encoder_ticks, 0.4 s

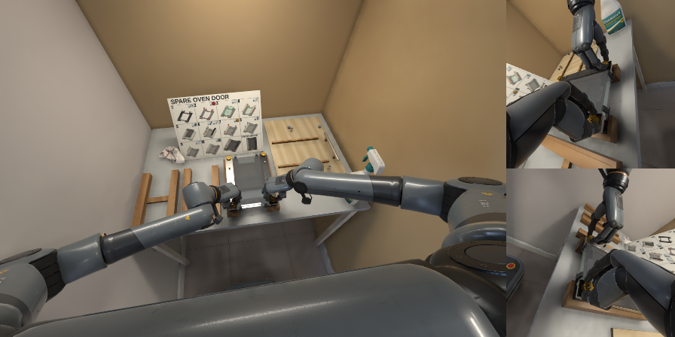R joints 32 59 -71 104 72 -31 -28, 454 -142 49, -1 -1 -100, 31 95 -1, 13, tips 17 32 123, 25 63 125, 6 60 124, -13 42 57. L joints 27 43 -73 102 24 -36 25, 454 25 50, 0 0 -100, -60 80 0, 12, tips 17 -32 123, 25 -60 125, 6 -61 125, -13 -42 57. Torso joints 845. Base. Camera 121 -10 759, 57 -8 -82, -14 -99 0
2407,2717,1244,3237,2868,1700,1724,13,17,32,123,25,63,125,6,60,124,-13,42,57,2358,2533,1220,3214,2322,1641,2330,12,17,-32,123,25,-60,125,6,-61,125,-13,-42,57,845,0,0,2048

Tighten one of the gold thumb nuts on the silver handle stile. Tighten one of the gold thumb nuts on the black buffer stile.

2166,2630,1414,3274,2343,1647,2255,0,20,52,116,24,54,122,6,52,121,-13,42,56,2645,2570,998,3171,2875,1779,1816,0,19,-50,117,24,-49,120,6,-51,120,-13,-41,57,846,0,0,2048
